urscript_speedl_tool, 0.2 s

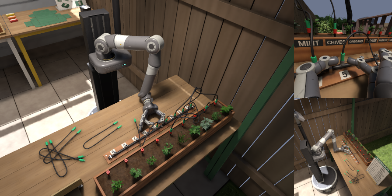R 102 997 763, 29 5 -95, -96 -1 -29, 22, tips 0 -24 158, 30 110 169, 0 21 160, -30 110 168. Base. Camera 1873, 3 70 71, 100 -4 0

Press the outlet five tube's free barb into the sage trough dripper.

speedl(in_tool([0.015, -0.022, -0.072, 0.01, -0.19, 0.01]), a=5)
rq_move(215)
set_thumb([0.000, 0.000, 0.000])
set_index([0.000, 0.050, -0.040])
set_middle([0.000, 0.000, 0.000])
set_ring([0.000, 0.024, -0.024])
set_base([0.000, 0.000, 0.00])
